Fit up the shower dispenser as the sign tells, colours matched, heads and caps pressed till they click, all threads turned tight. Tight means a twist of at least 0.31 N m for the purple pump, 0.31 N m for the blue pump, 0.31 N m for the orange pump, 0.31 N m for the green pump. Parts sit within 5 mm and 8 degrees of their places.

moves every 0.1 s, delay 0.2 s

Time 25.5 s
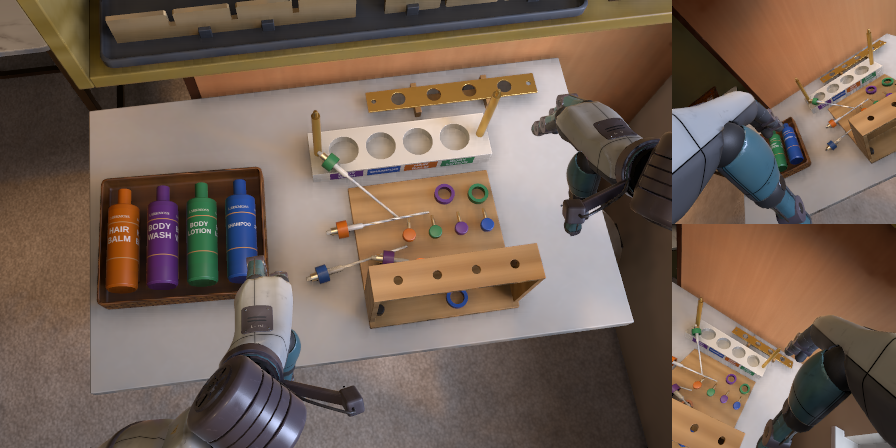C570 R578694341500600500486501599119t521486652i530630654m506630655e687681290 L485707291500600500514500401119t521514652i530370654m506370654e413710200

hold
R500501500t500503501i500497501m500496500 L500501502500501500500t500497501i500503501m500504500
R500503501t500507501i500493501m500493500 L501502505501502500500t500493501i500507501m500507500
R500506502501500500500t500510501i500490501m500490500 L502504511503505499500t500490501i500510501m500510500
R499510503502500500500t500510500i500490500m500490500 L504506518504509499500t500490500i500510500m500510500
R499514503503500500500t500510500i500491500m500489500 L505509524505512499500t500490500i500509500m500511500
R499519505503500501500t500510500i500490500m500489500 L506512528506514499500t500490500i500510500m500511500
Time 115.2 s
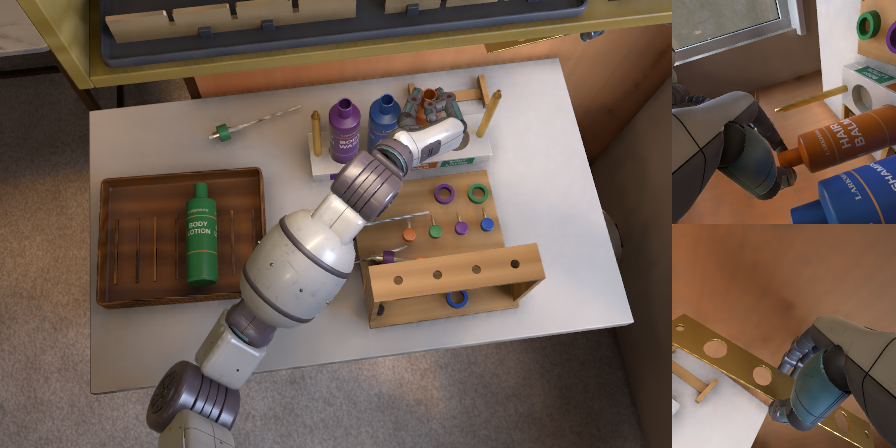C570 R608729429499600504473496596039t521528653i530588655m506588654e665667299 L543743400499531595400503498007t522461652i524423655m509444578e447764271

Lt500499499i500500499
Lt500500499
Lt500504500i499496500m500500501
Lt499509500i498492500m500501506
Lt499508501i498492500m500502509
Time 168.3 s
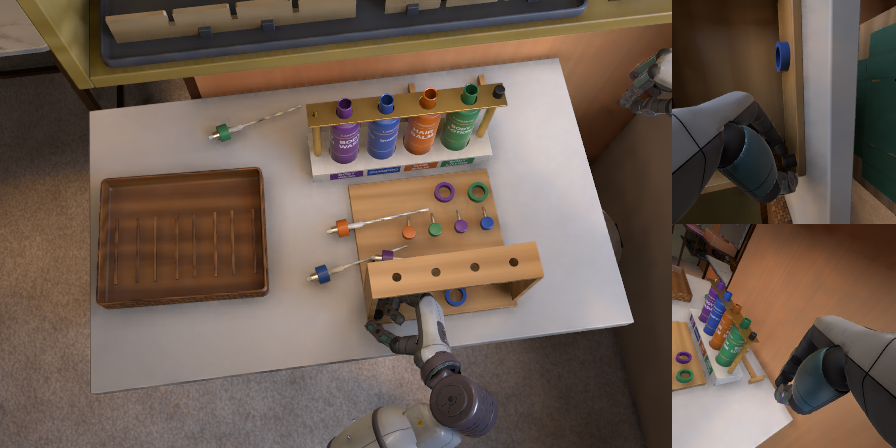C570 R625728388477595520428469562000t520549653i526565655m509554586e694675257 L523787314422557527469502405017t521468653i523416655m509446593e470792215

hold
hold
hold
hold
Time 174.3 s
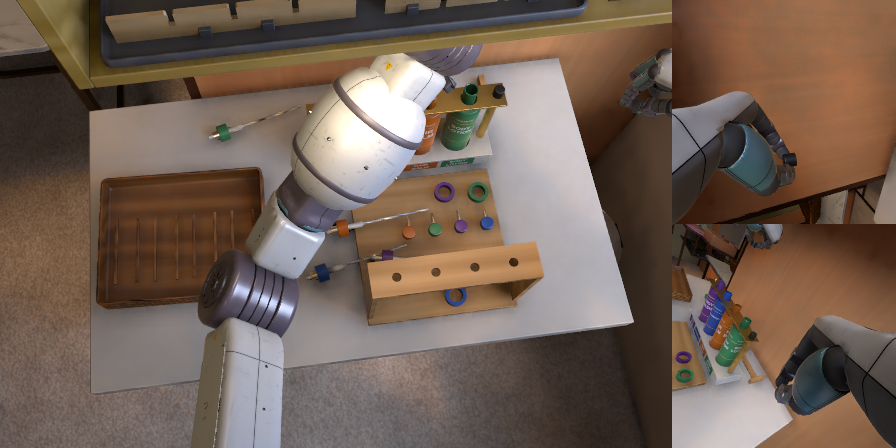C570 R625728388477595520428469562000t520550652i526566655m509554586e694675257 L497697412418556516481500402001t522457653i524426654m509445579e472725306

L494549485e484536480
L499549471501500500500
L502547464
L503545463500499500500
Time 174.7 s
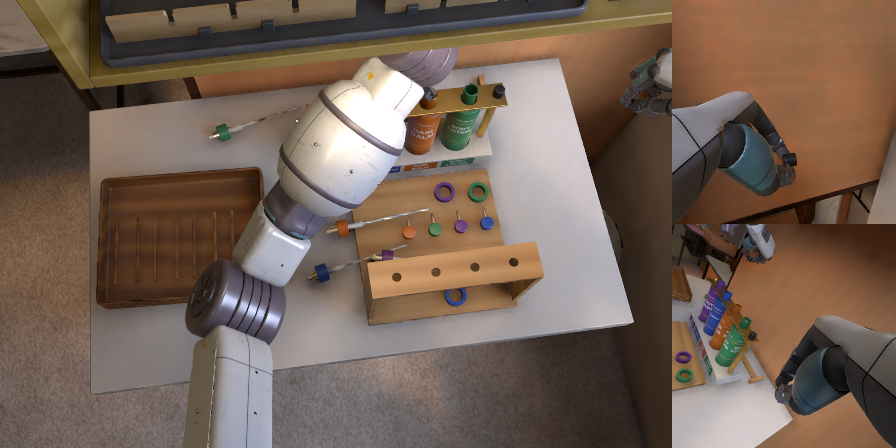C570 R625728388477595520428469562000t520550652i526566655m509554586e694675257 L493715411419556516481501402001t522457653i524426654m509445579e466734301

L504543464
L503537470
Rt500502500 L502527478
L501515488
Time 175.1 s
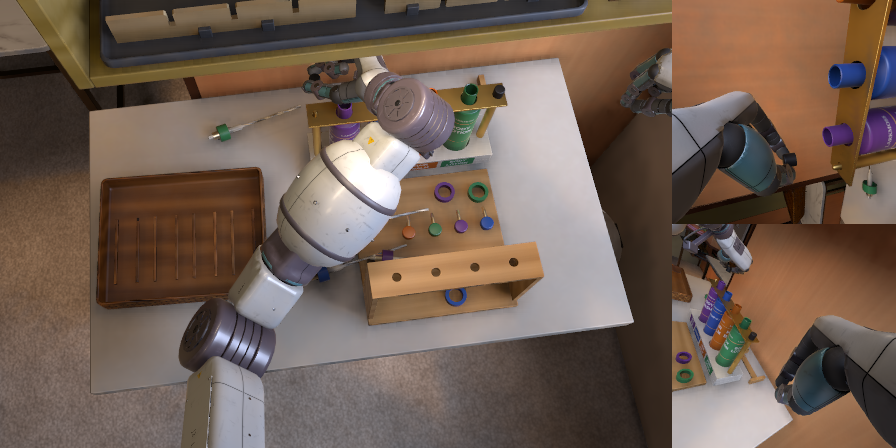C570 R625728388477595520428469562000t520550652i526566655m509554586e694675257 L495731398419556517481502402001t522457653i524426654m509445579e462746293

L501508495500499500500
Rt501502499 L500502499
hold
L500500500
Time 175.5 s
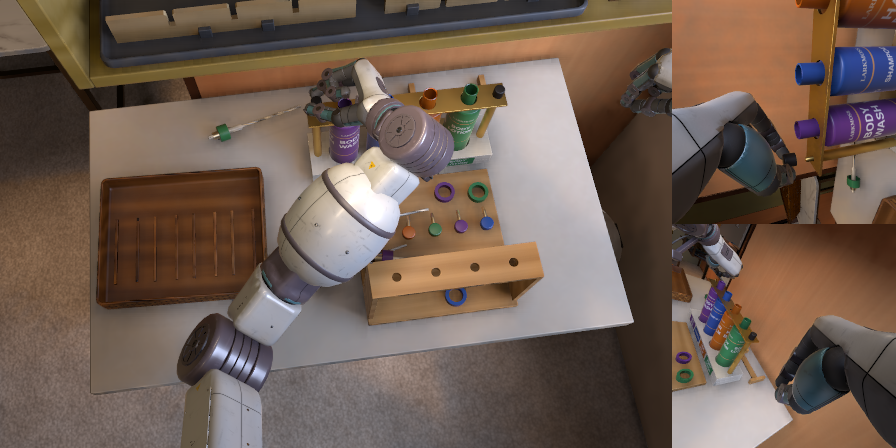C570 R625728388477595520428469562000t520550653i526566655m509554586e694675257 L495736394419556516482502402001t522457653i524426654m509445579e461752288

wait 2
L499504498502500501500
L498508497504500501500e492505495
L498511497
L498511499502500500500
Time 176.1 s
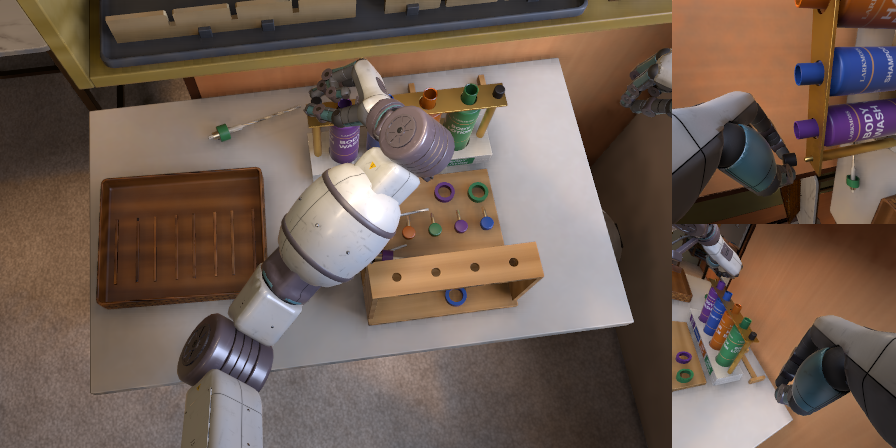C570 R625728388477595520428469562000t520550652i526566655m509554586e694675257 L495737393418555517482503402001t522457653i524426654m509445579e460753287

L499510500
L500510500
L500505500
hold
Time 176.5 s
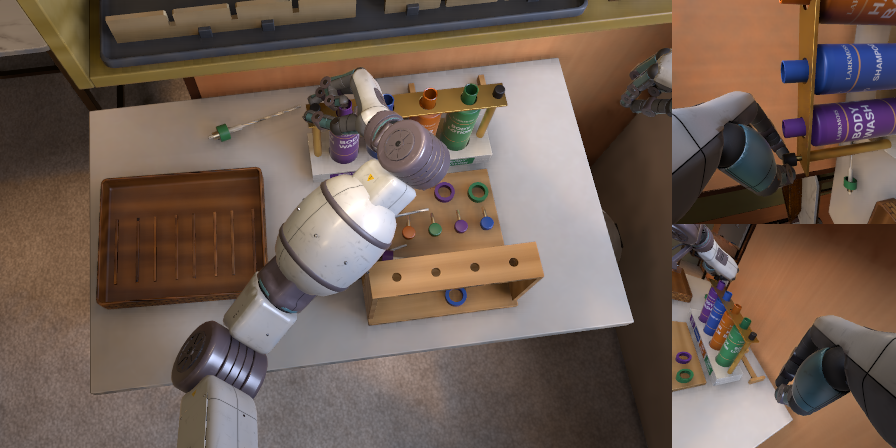C570 R625728388477595520428469562000t520550652i526566655m509554586e694675257 L494742393418555518482506402001t522457653i524426654m509445579e459755285

hold
L500500500
hold
Lt502490497i502509497
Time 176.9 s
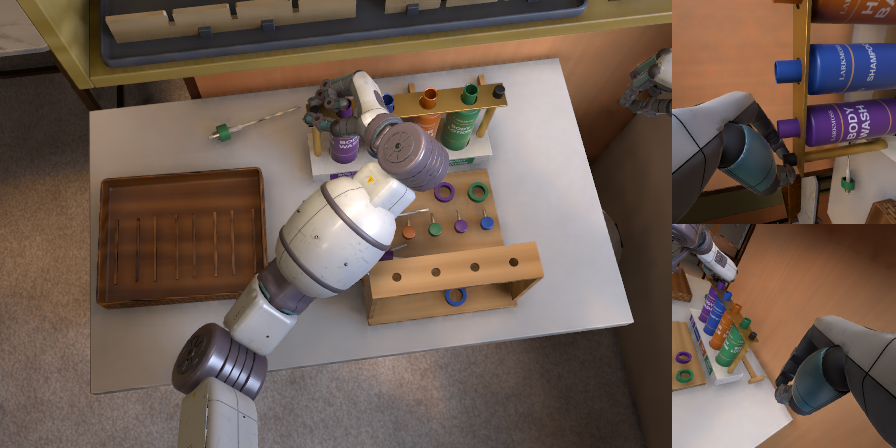C570 R625728388477595520428469562000t520550652i526566655m509554586e694675257 L494743393418555518482506402001t522457653i524426654m509445579e459755285

Lt500499500i500501500
Lt500501500i500499500
hold
Lt500501500
Li500499500
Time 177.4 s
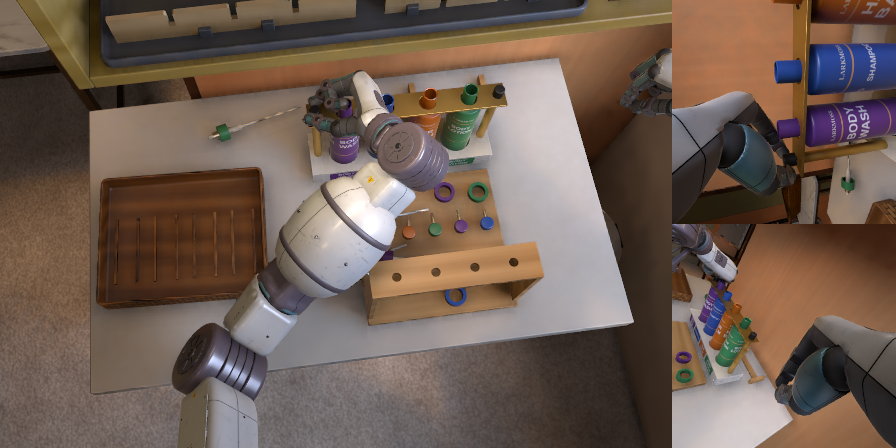C570 R625728388477595520428469562000t520550652i526566655m509554586e694675257 L494743393418555518482506402004t521458653i524424655m509445579e459755285

Lt500505500i499496500m500500501
Lt500510500i498491500m500500502
Lt500508500i499493500m500502509
Lt500504500i500497500m500500508
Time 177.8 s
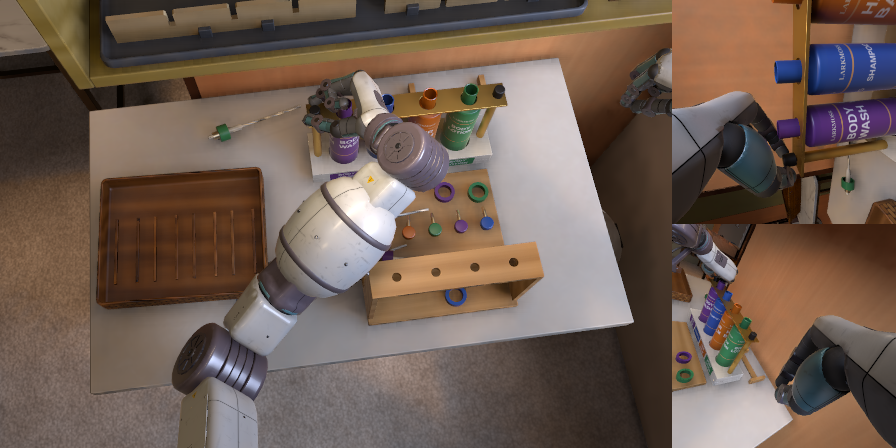C570 R625728388477595520428469562000t520550652i526566655m509554586e694675257 L494743393418555518482506402009t521462653i523421655m509445579e459755285

Lm500500508
Li500501500m500500506
hold
hold
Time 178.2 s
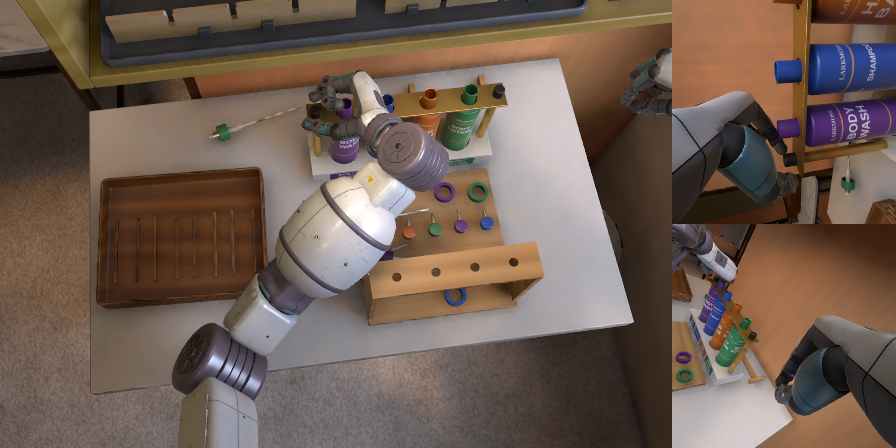C570 R625728388477595520428469562000t520550652i526566655m509554586e694675257 L494743393418555518482506402017t521468653i523416655m509445588e459755285

Lm499500501
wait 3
L500496500
L500490500
L500486500499500498500
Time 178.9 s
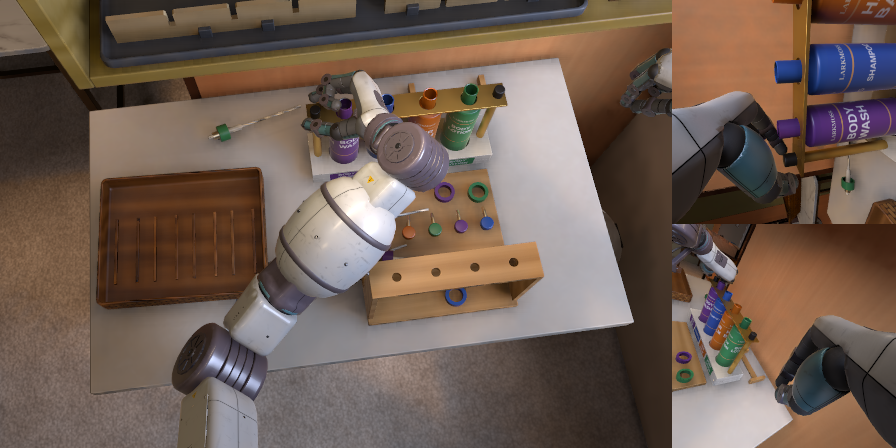C570 R625728388477595520428469562000t520550652i526566655m509554586e694675257 L494743393418555518482506402016t521468653i523416655m508446592e459755285

L499486500499500494500
L498489501498500490500
L498493501497500485500
L498496502496500482500
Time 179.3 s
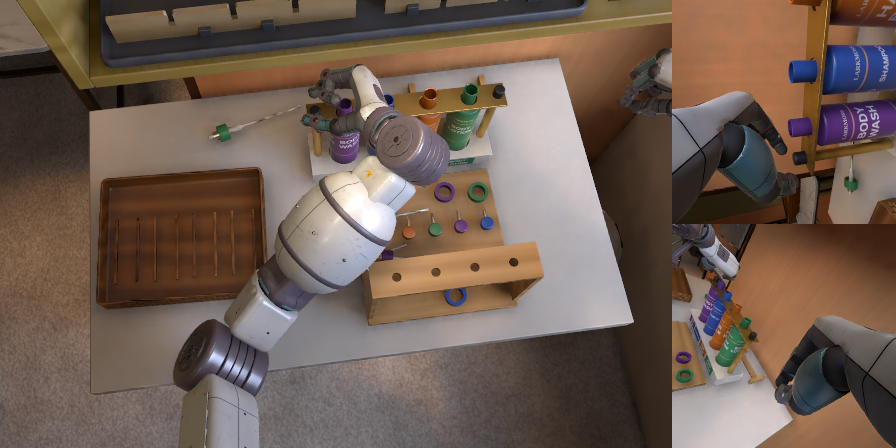C570 R625728388477595520428469562000t520550652i526566655m509554586e694675257 L494738393420558518482506402016t521468653i523416655m508446592e459753286

L498497502496500481500
L497497502496500481500
L496498502496500481500e500498501
L496498502496500481500e491494503
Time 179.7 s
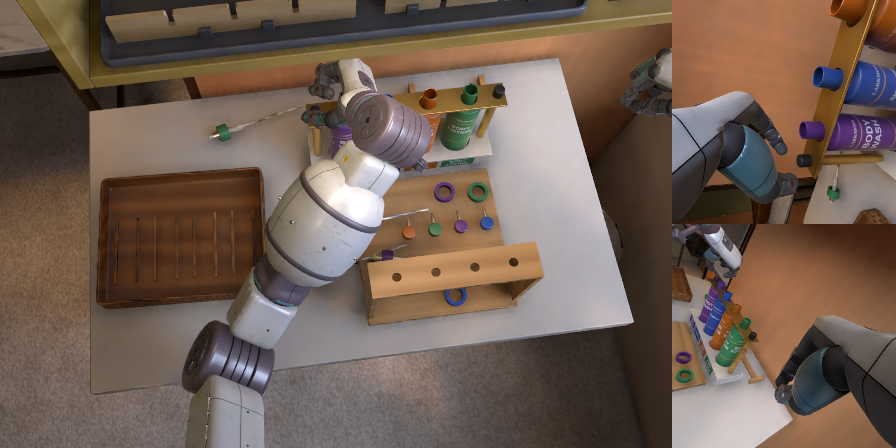C570 R625728388477595520428469562000t520550652i526566655m509554586e694675257 L494737393436575514483505401016t521468653i523416655m508446592e462754286

Ri500497500 L496497502496500482500e485492505
L496498502496500482500e484492504
Rt501503499 L496498502496500482500e483493503
L497498502496500484500e484493502
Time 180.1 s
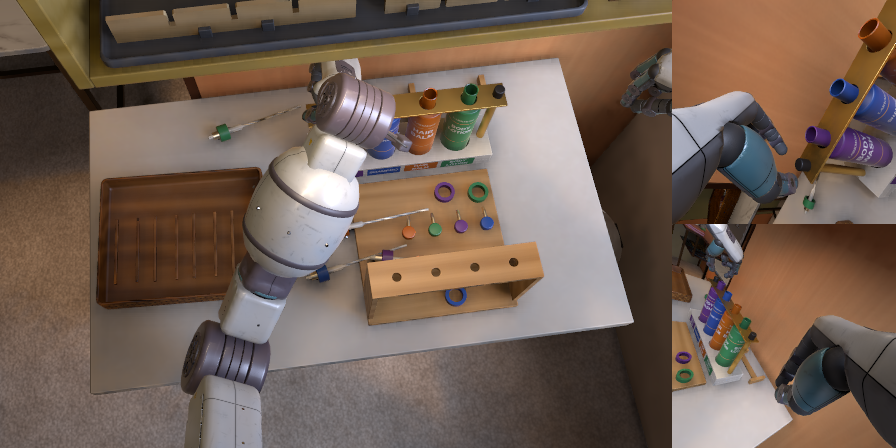C570 R625728388477595520428469562000t520550652i526566655m509554586e694675257 L494736394457590510484503401016t521468653i523416655m508446592e460753287

L497500501497500488500e486496500
L499500501499500493500
hold
hold
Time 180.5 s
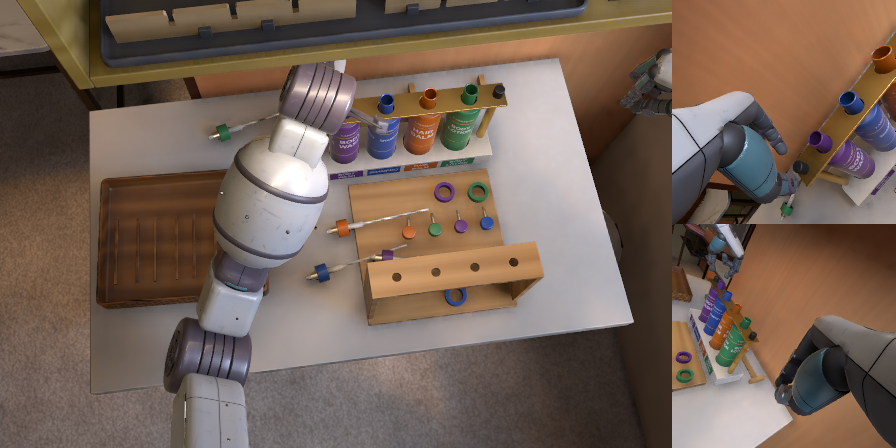C570 R625728388477595520428469562000t520549652i526565655m509554586e694675257 L494736394478598505485502401016t521468653i523416655m508446592e453750288

hold
hold
Rt501503499i501498499 Lt500498500i500501500
Lt500495500i500504500
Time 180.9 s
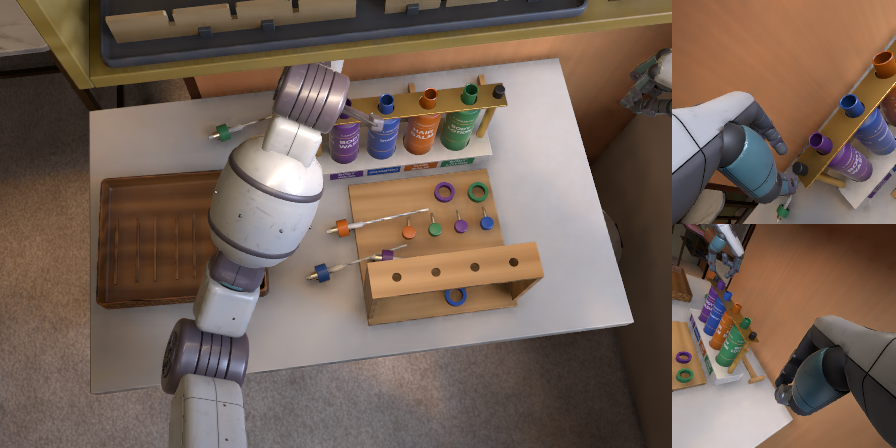C570 R625728388477595520428469562000t520549652i526565655m509554586e694675257 L494736394480598505485502401016t521468653i523416655m508446592e453750287

hold
Rt500504499i500501500 Lt500496500i500504500
Rt500504499 Lt500496500i500504500
Lt500496500i501504500
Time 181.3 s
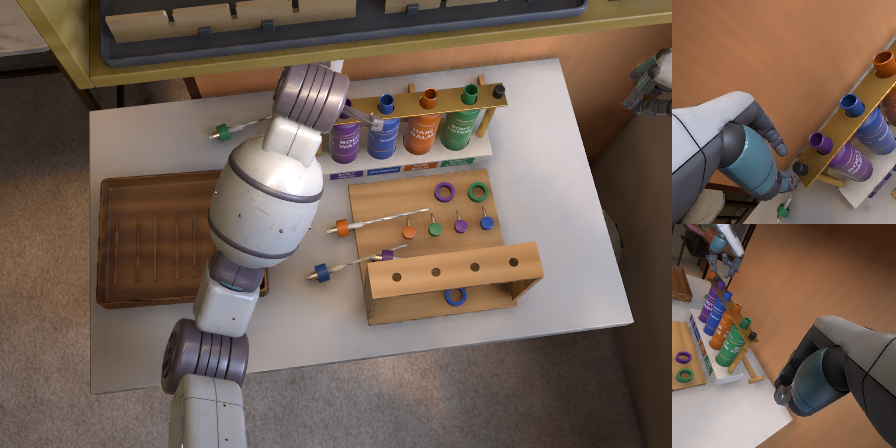C570 R625728388477595520428469562000t520547653i527562654m509554586e694675257 L494736394480598505485502401010t521463653i523420655m508446592e453750287

Rt500504499 Lt500496500i501505500
Lt500496500i501504500
Rt500503499i500502501 Lt500496500i500504500
Lt500496500i500504500
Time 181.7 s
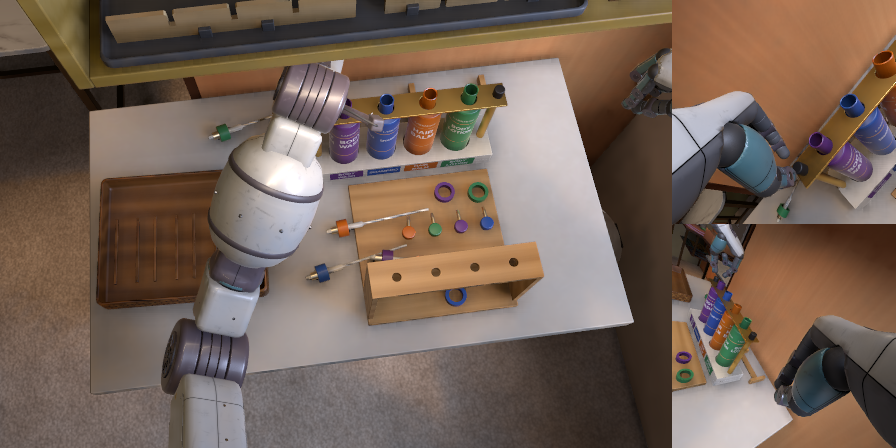C570 R625728388477595520428469562000t520547653i527562654m509554586e694675257 L494736394480598505485502401002t522458653i524425655m508446592e453750287

Lt500496500i500504500
Lt500496500i501505500
Lt500496500i501505500
Rt501503499 Lt500496500i501505500
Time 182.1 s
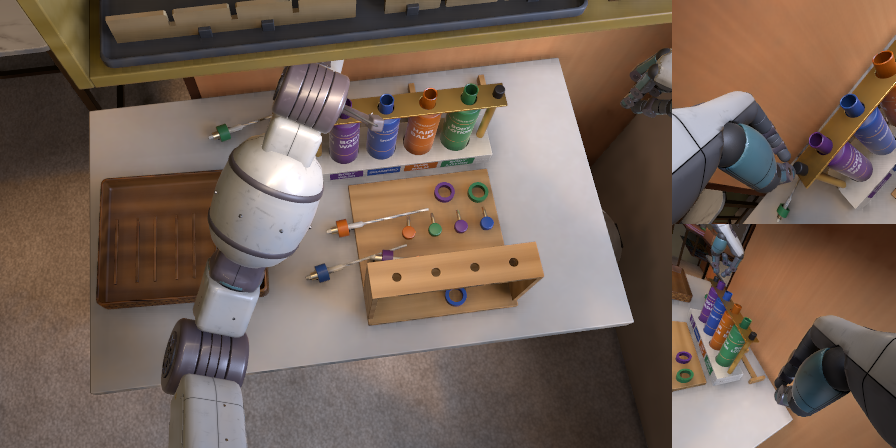C570 R625728388477595520428469562000t520548652i527564655m509554586e694675257 L494736394480598505485502401000t522454653i524429655m508446592e453750287

Lt500499500i500502500
Lt500490497i501510497m501500499
Lt502478492i504522491m501500497
Lt503474489i505526488m500500496
Lt502482493i503518493m500500496
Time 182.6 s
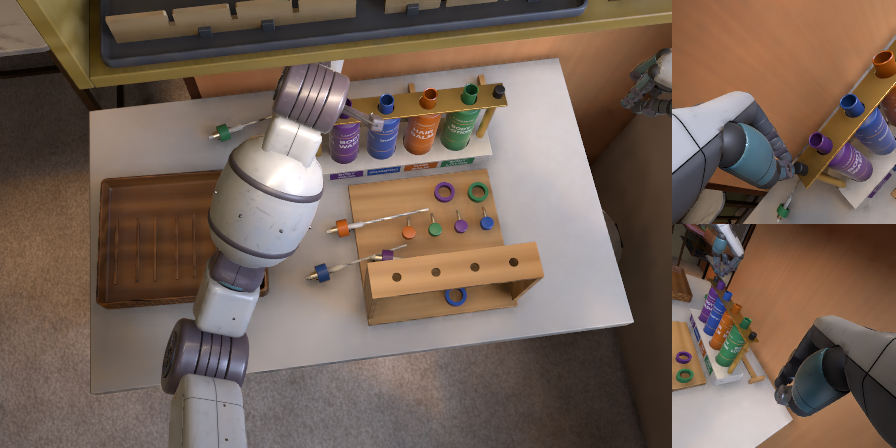C570 R625728388477595520428469562000t520548652i527564655m509554586e694675257 L494736394480598505485502401000t521450653i525435655m509446592e453750287

Lt501490496i502510496m500500496
Lt501498498i501502499m500500496e497498501
L500503500t501500499i501500500m500500496e493498500
L500507500m500500496e489498499
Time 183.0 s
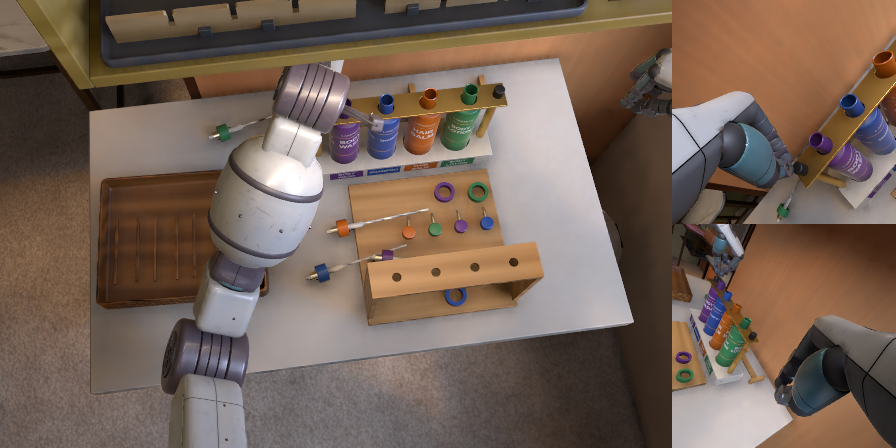C570 R625728388477595520428469562000t520548652i527564655m509554586e694675257 L494736394480598505485502401000t521450653i525435655m509446586e453750288

L500510500m500499498e488498498
L500509500t500499499m500499501e488498498
L500508500m500500502e488497498
L500511500t501485495i502514494m500500503e489498498
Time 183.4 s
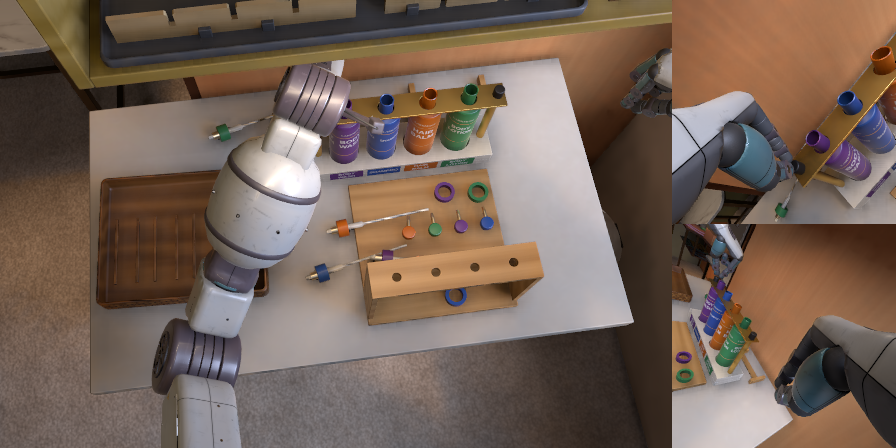C570 R625728388477595520428469562000t520548652i527564655m509554586e694675257 L494739395479598505485502401000t521451652i526434655m509445582e448749287

Ri500499499 L499513500t504472489i505528487m500500501e489498497
L499515500t506465484i507534481m500500498e489500497
L499515501i507534482m500500496e492502497
Ri500501500 Le497504497
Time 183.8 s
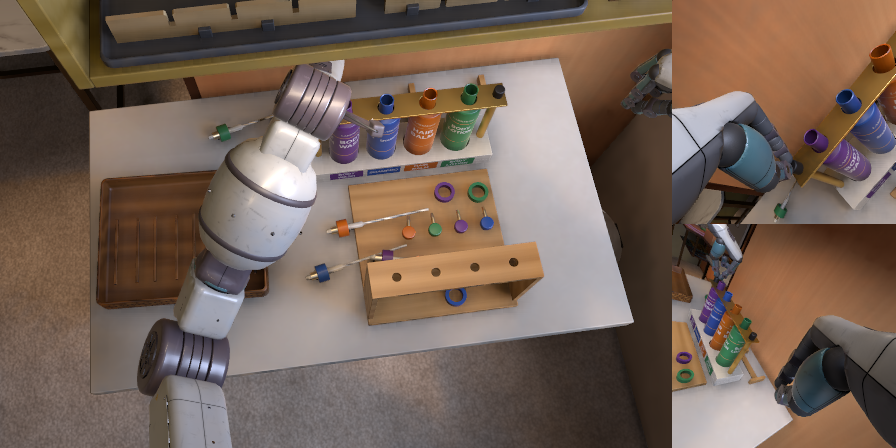C570 R625728387477595520428469562000t520548652i527564655m509554586e694675257 L494739394479598506485503401000t519450652i525435655m509445585e445747287

Ri500502500 Lt507466484m500499497
hold
Rt500503499
hold
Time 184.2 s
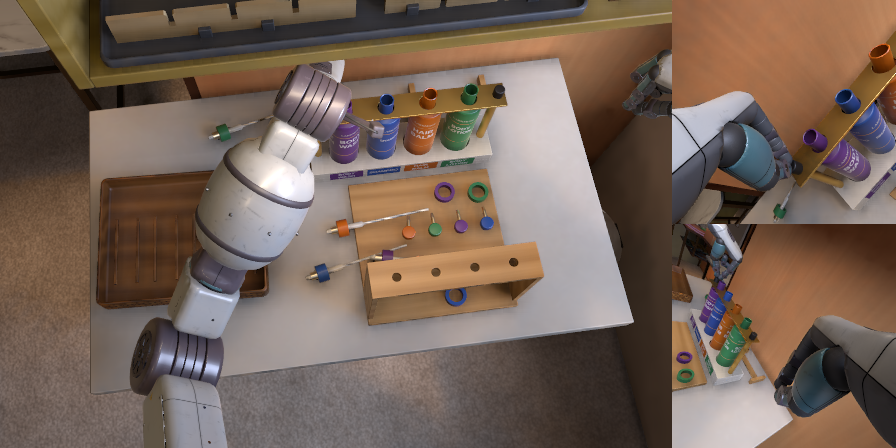C570 R625728387477595520428469562000t520547652i527562654m509554586e694675257 L494740394480598506485503401000t519449652i525436654m509444580e443747287

hold
Rt500501499i500508502
Rt500492501i499519504m499499513
Rt499467504i500544504m498512544
Rt501451502i503557499m497545562
Rt501450497i504549494m498573549
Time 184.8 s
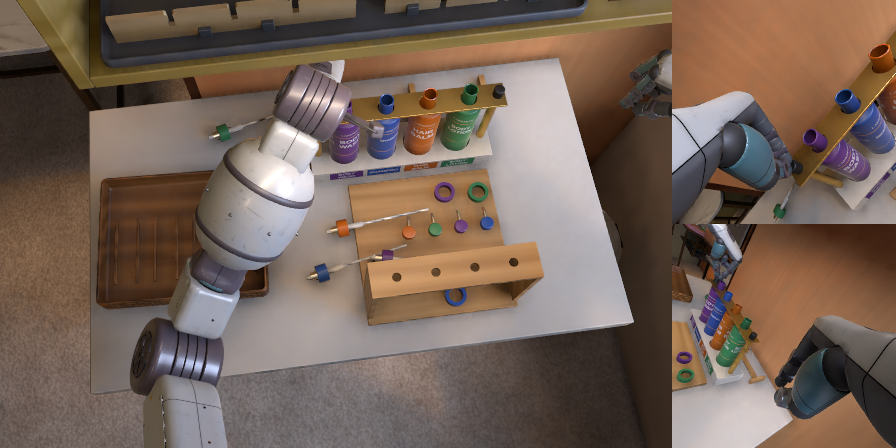C570 R625728387477595520428469562000t520542653i527573657m508553595e694676257 L494740394480598506485503401000t519449652i525436654m509444580e443747287

Rm499562522
Rt501484496 Li507533482
Rm500511500 Lt507467483i507532482
Rt501498500 Li507533482m500500499
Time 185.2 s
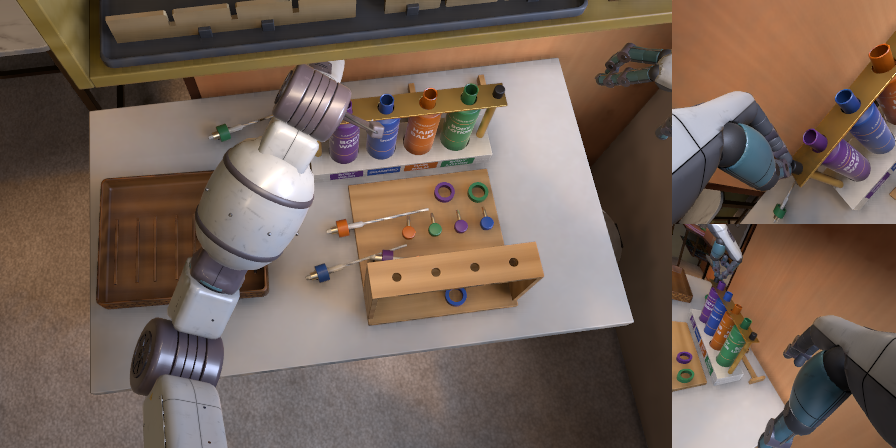C570 R625728387477595520428469562116t520488652i530625655m506624655e694675257 L494740394480598506485503401000t519449652i525436654m509444580e443747287

Ri500505498 Lt507467484
Lt507466484
Lt507467484i507532482
R497504501500498500500t500505502i500499500m500497500 L499510501t507466484i507533482
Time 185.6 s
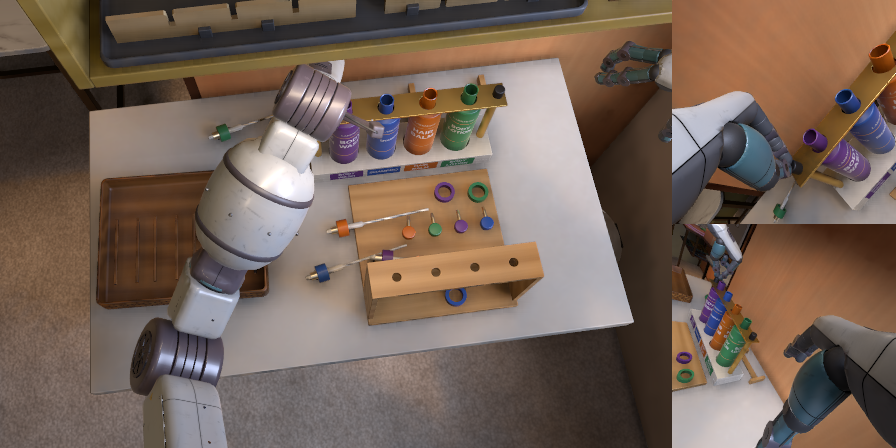C570 R625728387477595520428469562119t521484651i530625655m506630655e694675257 L494740394480598506485503401000t519449652i525436654m509444579e443747287

R492509500499496499500t500508502i500496500m500493500 L499503501
R482517498499493497500t500510501i500494499m500490499 L499492500
R471526495498489495500t500510500i500497498m500489500 L498479500t507465484i507534482
R464532491498486494500t500510500i500498498m500490500e489502524 L488471493501504497500t507469486i506531484
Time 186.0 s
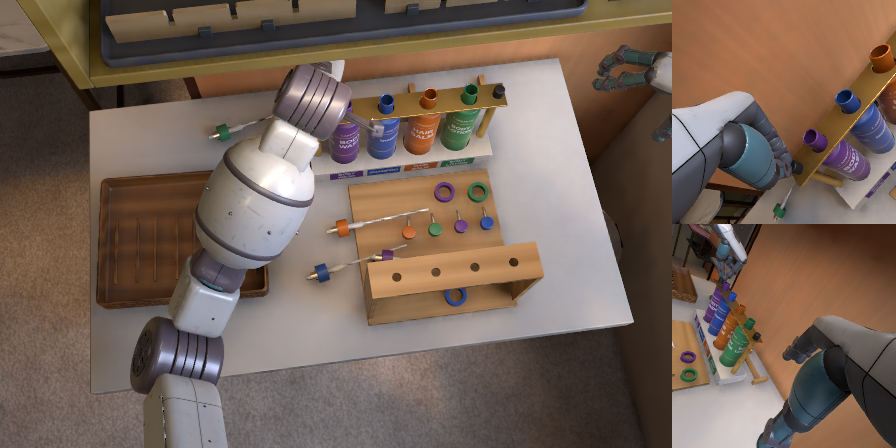C570 R623730387477595519425470559110t522491653i530618657m506625655e693676258 L494739394480598505485502401000t519449652i525436654m509444579e443746287

R461535489498485494500t500510500i500496499m500490500 L471475481503509494500t508469486i507532484
R460537488498484494500t500510500i500493500m500489500 L454485471505513491500t508467485i507534482
R459538488497484494500t500511500i500490500m500489500 L447491467506515490500t508467484
R460538489497484494500t500511500i500490500m500489500 L445496466507516489500
